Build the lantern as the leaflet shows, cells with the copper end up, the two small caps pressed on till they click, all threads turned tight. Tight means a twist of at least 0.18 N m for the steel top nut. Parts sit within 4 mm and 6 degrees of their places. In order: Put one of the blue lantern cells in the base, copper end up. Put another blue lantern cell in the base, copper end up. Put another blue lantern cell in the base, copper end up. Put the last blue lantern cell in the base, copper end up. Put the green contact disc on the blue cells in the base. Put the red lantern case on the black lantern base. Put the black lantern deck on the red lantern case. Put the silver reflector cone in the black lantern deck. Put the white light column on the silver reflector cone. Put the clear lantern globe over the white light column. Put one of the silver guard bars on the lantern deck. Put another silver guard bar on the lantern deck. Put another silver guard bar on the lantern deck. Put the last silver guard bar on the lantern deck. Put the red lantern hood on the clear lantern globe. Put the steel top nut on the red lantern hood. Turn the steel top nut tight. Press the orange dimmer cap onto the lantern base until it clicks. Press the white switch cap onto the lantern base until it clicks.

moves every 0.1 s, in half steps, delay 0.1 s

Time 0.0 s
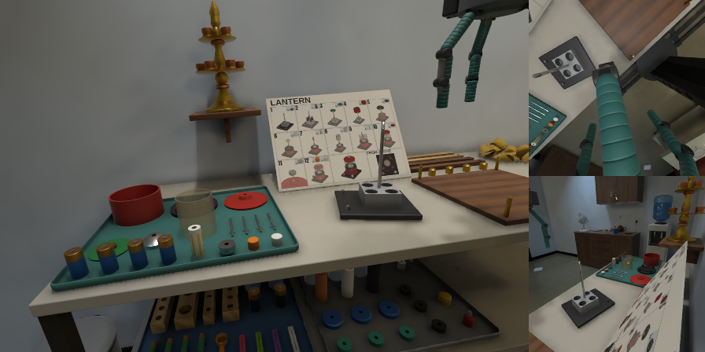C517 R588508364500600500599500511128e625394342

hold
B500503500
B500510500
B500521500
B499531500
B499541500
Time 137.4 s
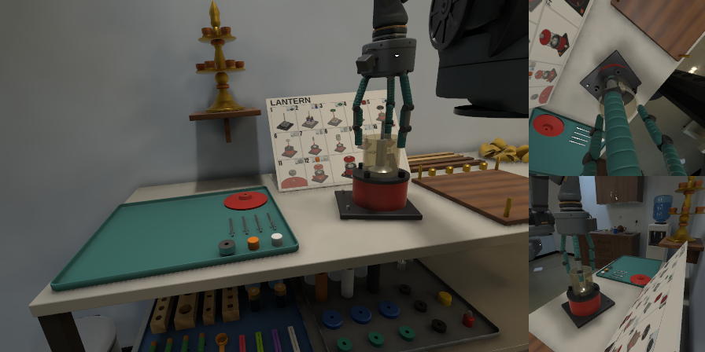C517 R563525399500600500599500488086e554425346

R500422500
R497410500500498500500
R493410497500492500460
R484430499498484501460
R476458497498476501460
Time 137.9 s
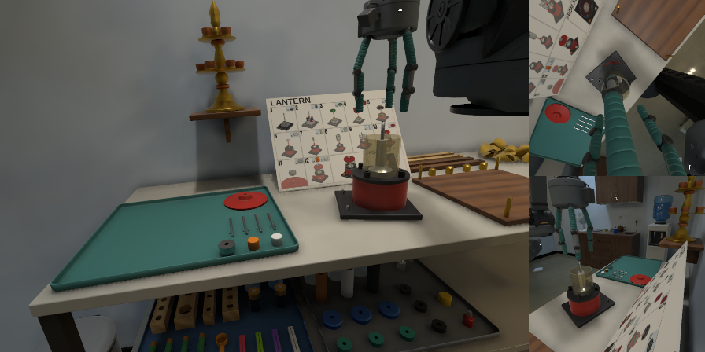C517 R562504399500600501600500492082e553419340

R471492496497468500460
R465516495499464498460
R463528496500464500460
R462532495500464500500
R465532495500462500500
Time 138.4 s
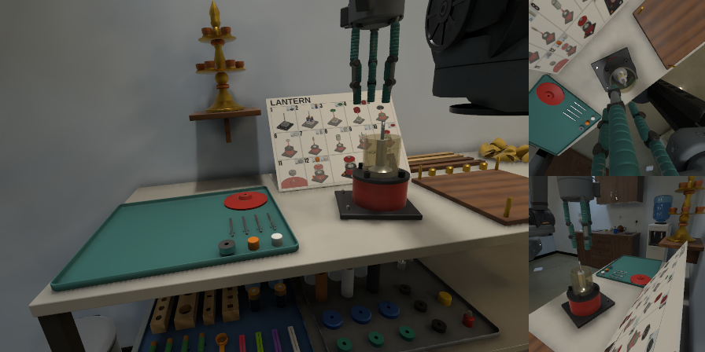C517 R554505398500600500597500522039e550419339

R465532495500462500500
R465532495500464500500
R465532495500464500500
R465532495501462502500
R465532495501462502500
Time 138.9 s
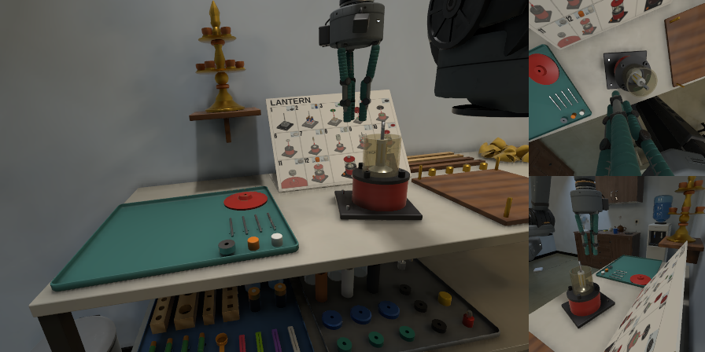C517 R544514396500600500584500555022e545421340

R465532495500464500500
R465532495500464500500
R465532495500464500500
R465532495500464500500
R465532495501462502500
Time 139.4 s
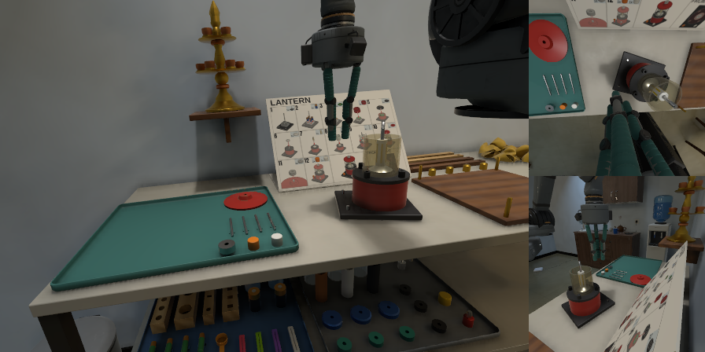C517 R535523395500600500560500580022e541423342

R465532495501462502500
R465532495500464500500e479516505
R465532495500464500500e477520506
R465532495500464500500
R466532497501462502500
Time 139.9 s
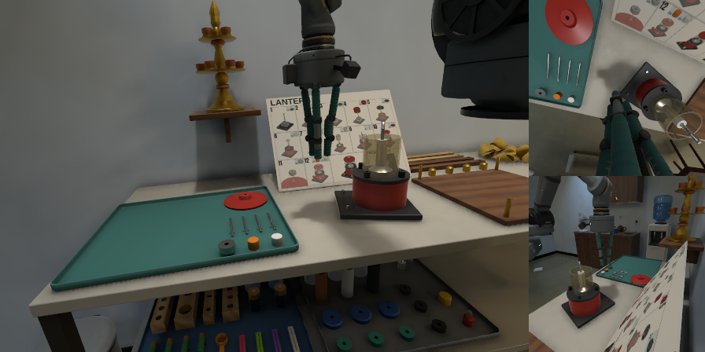C517 R525532394500600500529500596022e535428344

R465532495501462502500
R465532495500464500500
R463532496500464500500
R465532495501464502500
R465532495501464502500
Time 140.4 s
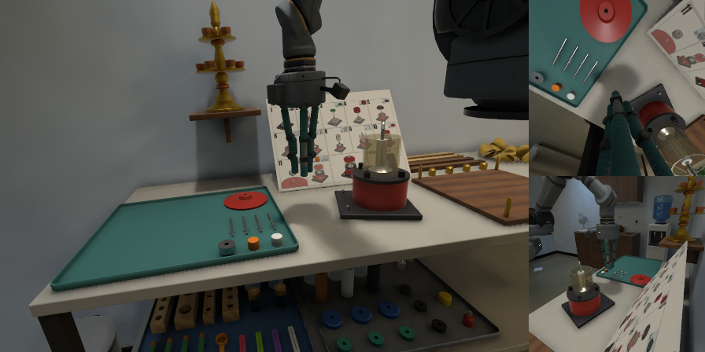C517 R515541393500600499494501600022e529432347

R465532495503462500500
R465532495502462499500
R465532495500464500500
R466532497500464500500
R466532497501464502500
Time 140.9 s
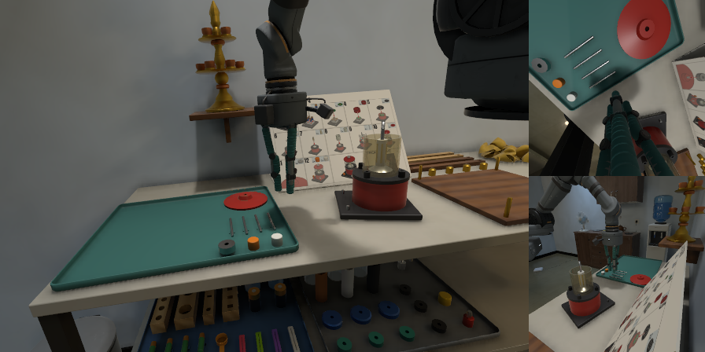C517 R506550391501600500460500592022e523438350

R468528496501466502500
R471526496500470500500
R479520498500478500500
R487512499501486502500
hold
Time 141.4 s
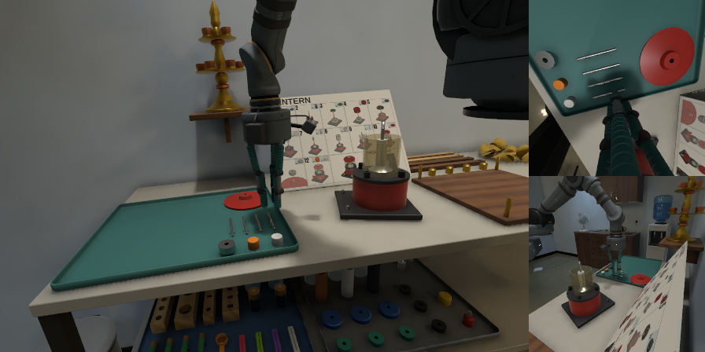C517 R498557390501600500437500578022e518442352

R499500498
R500500500500500500500
hold
R500502500
R500508500
R499518498500502500500
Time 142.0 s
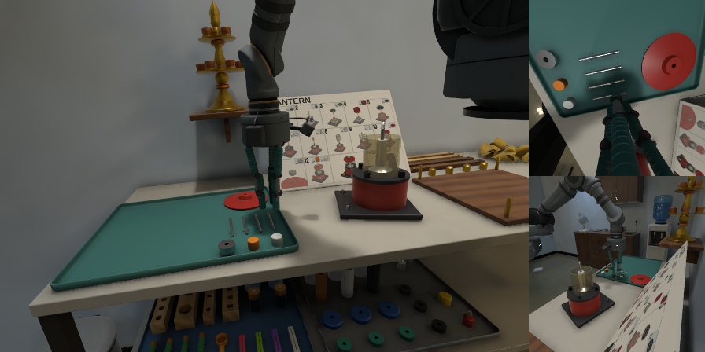C517 R498558390500600500435500576022e518442352

R499526498498504501500
R500530497
R502526499
R500520500
R500510500
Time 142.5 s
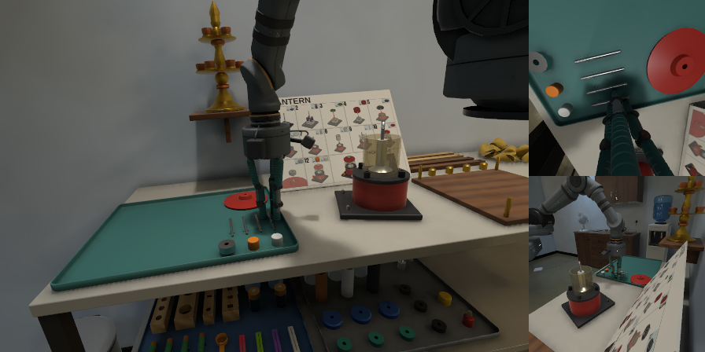C517 R498565390500600499437500577022e517446354

R500504500
hold
R500502500500500500490
R500502500500500500490
R500502500500500500487
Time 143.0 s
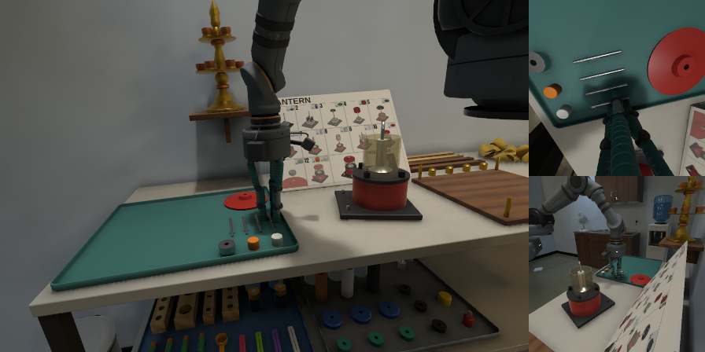C517 R498565390500600500437500577014e517447354

hold
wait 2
R500500500500500500495
hold
hold
R500488500
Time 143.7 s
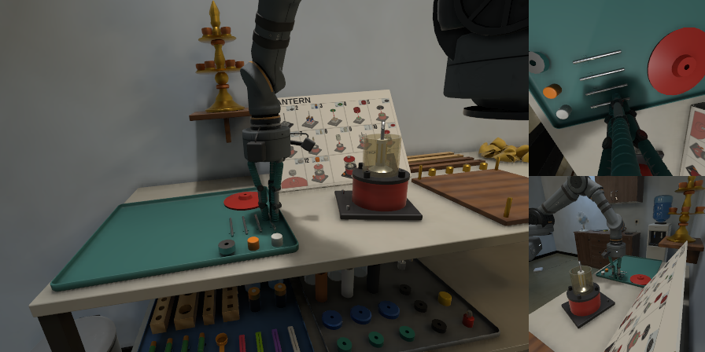C517 R498565390500600500437500577012e517447354

R500474500
R504462499502504496500
R512460499506508491500
R518468497509514484500
R526478499512518479500
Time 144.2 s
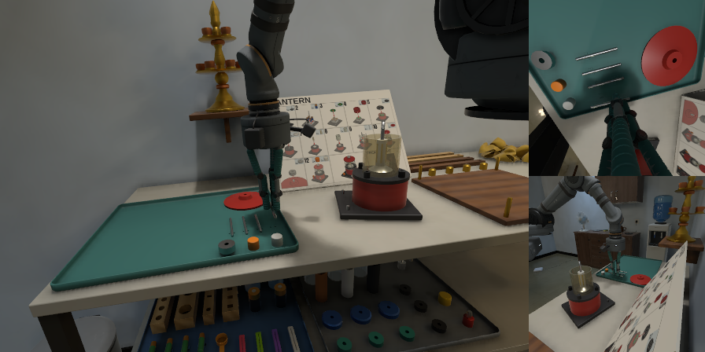C517 R500556389505600504441500581011e517441349

R530482498517520476500
R533482499519522475500
R533480499520522476500
R534480500522522475500e479510463
R533480499523522477500
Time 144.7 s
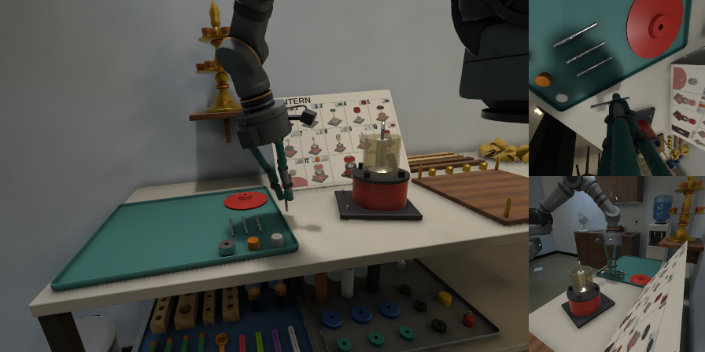C517 R509551389528595517458496591011e513440340

R532480497524522476500
R533480499526522477500
R534480500526520477500
R533480499527518479500
R532480497527518479500
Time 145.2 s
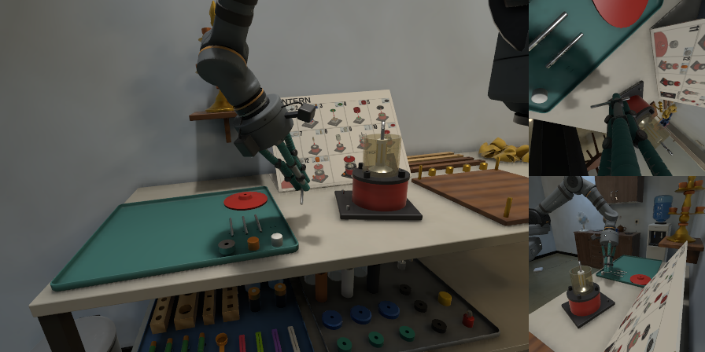C517 R518545389549582530474481595011e508443333

R534480496528518481500
R533480499528518481500
R532478497531516481500
R532478497531514481500
R532478497531514481500
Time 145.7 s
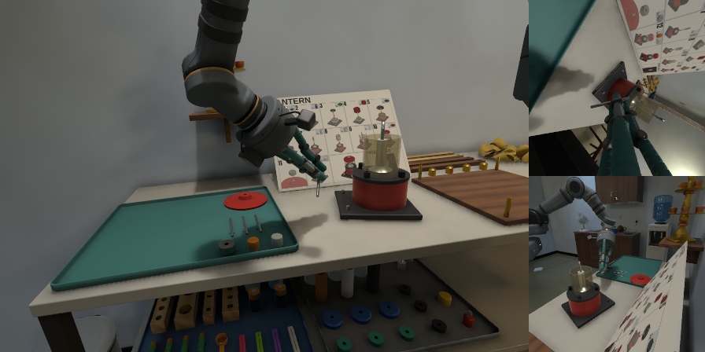C517 R527539388567562541483459590011e503448329

R532480497532514483500
R530480498532512483500
R530478498532510483500
R529478497533510484500e489538495
R531478495533508484500
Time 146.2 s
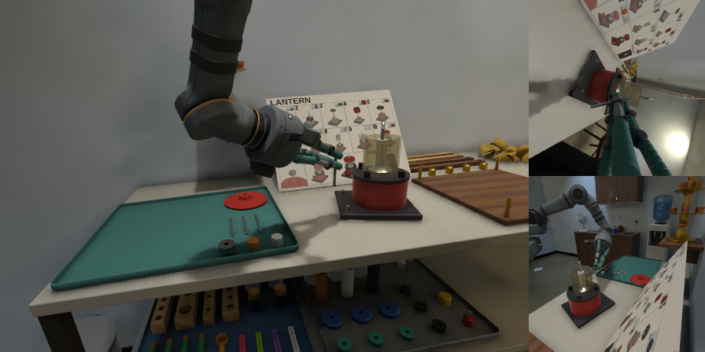C517 R535534388579538548485436576011e500456328

R532476497533506484500
R530478498534506486500
R530478498536506485500
R530478498533504484500
R533484502530502487500
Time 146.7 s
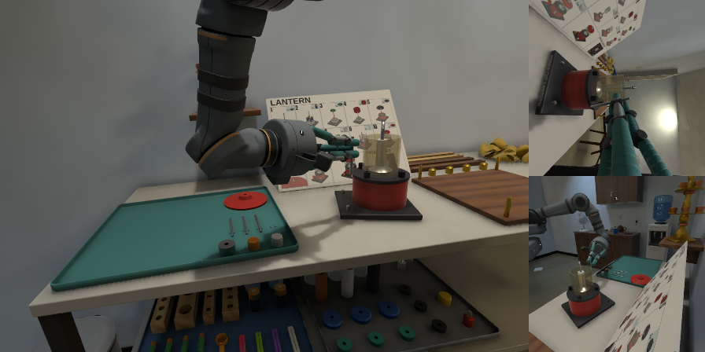C517 R544527387585509551478417551011e498466330

R536492506525502490500
R534500510514502492500
R528506512505500497500
R516506509
hold
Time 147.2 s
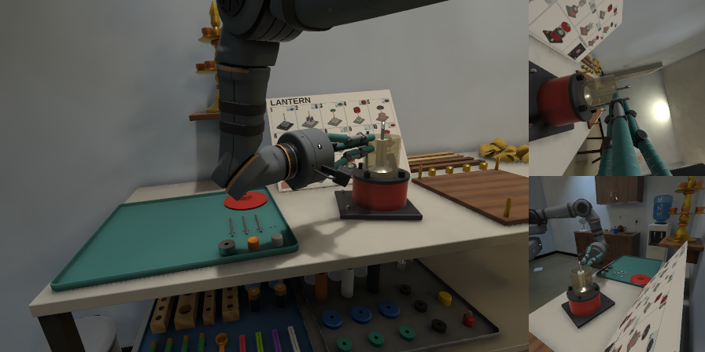C517 R551527389586500551474414543011e501471335

R500500500500500500500
hold
hold
R499504498
R499510498
R497512500
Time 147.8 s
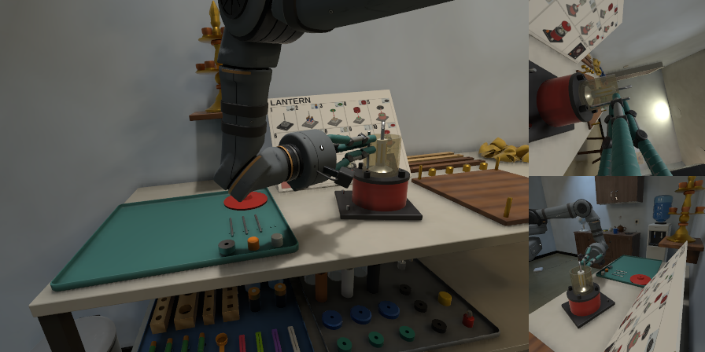C517 R551528389586500551474414543011e501472336

R500512500
R500512500500498500500
R500510500
hold
hold
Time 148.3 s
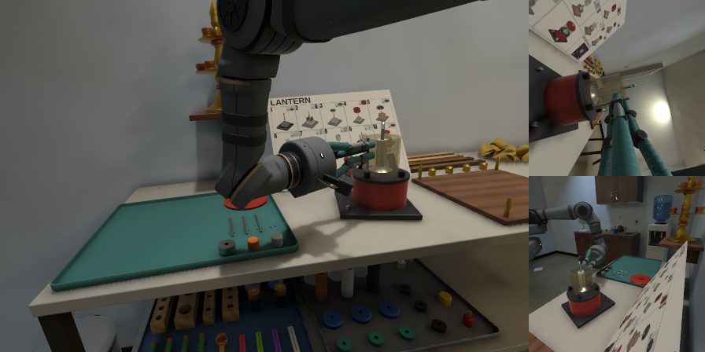C517 R551531389585500552474413543011e500475336

hold
R500502500
R500506500
R500508500
R500506500
hold
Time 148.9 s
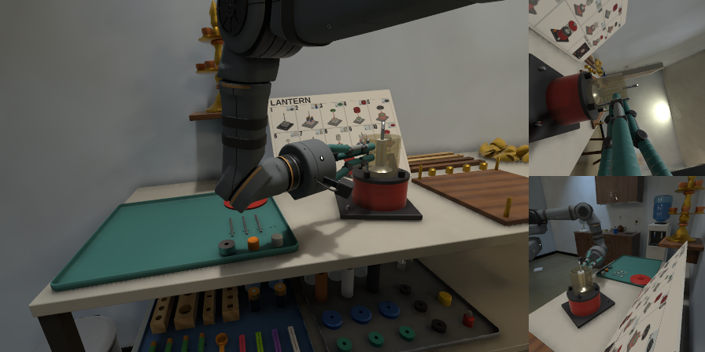C517 R551532389585500552474413543011e500476336

R502500499500498500500
R505500497500496500500
R505500494500494500500
R506500491500490500500
R509500489500488500500
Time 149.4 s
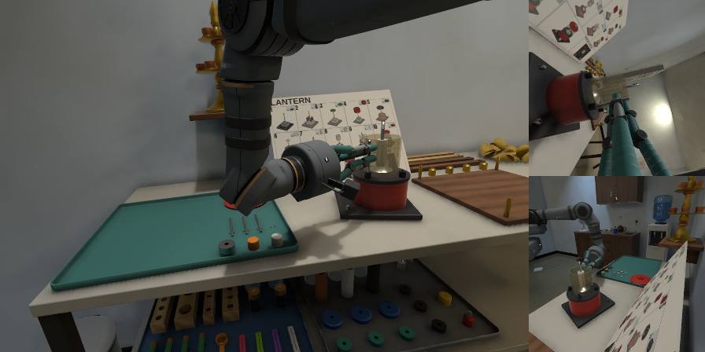C517 R552532388583500556472413541011e501475334

R514500488500486500500e513494484
R514500488500486500500e516494481
R515498490500484500500
R515500490500484500500
R516500491500486500500
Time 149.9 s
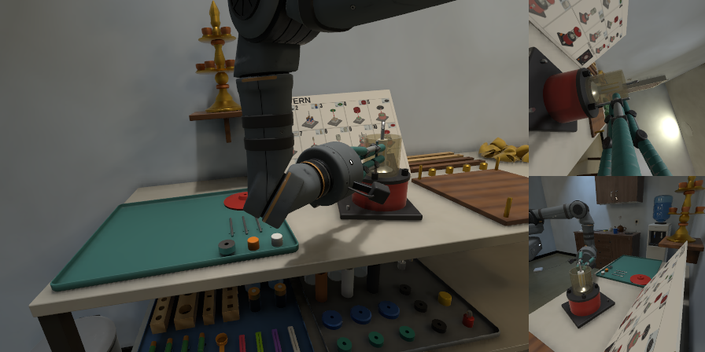C517 R556532385573500568466413536011e505473331

R513500494500488497500
R511500495499492498500
R509502496500494500500
R506500498500496500500
R503500498500496500500
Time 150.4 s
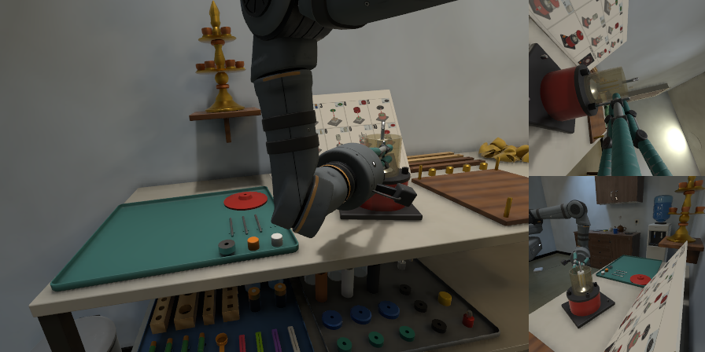C517 R558532384567500574463413534011e508473331

hold
R500500500
hold
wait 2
R500502500
R499504498
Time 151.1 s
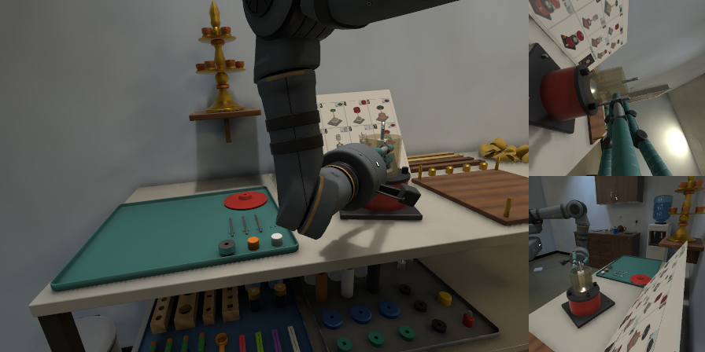C517 R558532384566500575463413533011e508473331

R497504500
R497502500500502500500
R500500500500502500510
R500500500500500500500
hold
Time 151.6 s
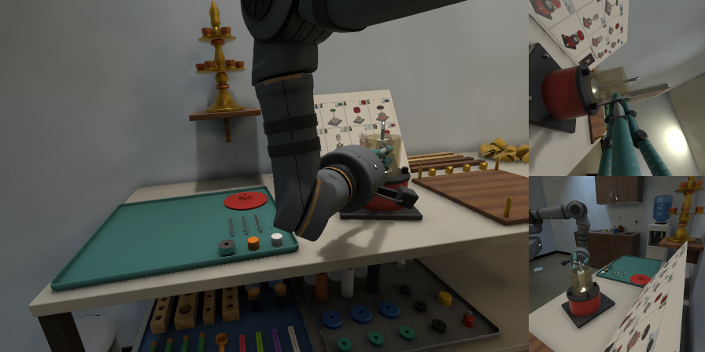C517 R558533384567500574463413533015e507474331

hold
hold
hold
hold
R491500491
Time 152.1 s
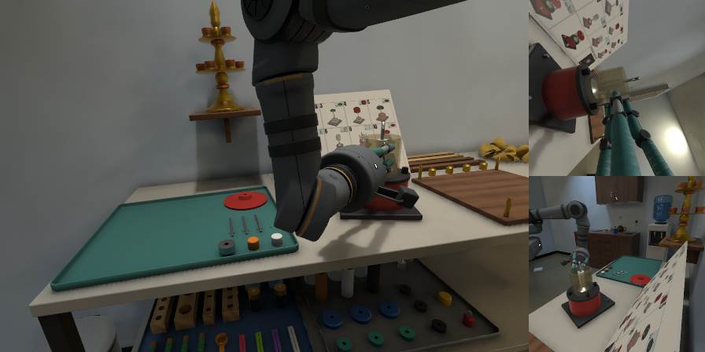C517 R558533384567500574463413533022e507473331

R482500481
R472502478494500502500
R467506481487500502500
R464510494476500504500
R461512503470498506500
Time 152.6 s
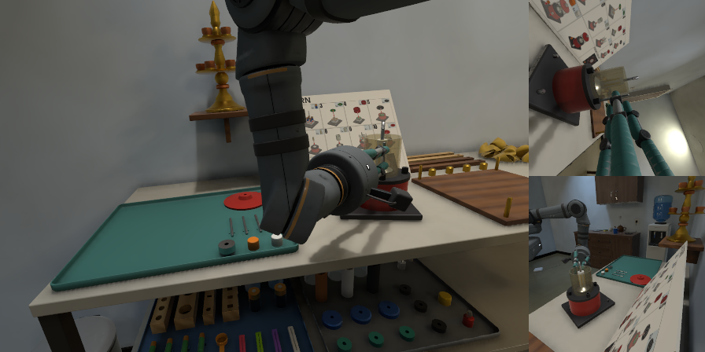C517 R552534379567506574463415539022e502469324

R459512507467498508500
R455514509464496508500
R455514509462496509500
R457514508462494509500
R457514508464492511500
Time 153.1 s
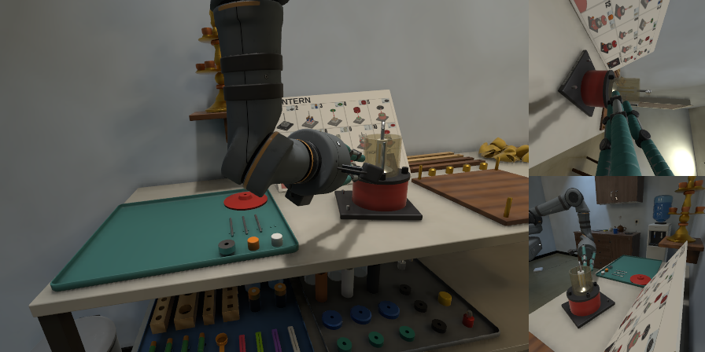C517 R540537381563534570467430563022e503453320

R457514508464492511500
R455514509465490510500
R455514509466490511500
R457512508466490511500
R457512508466488511500
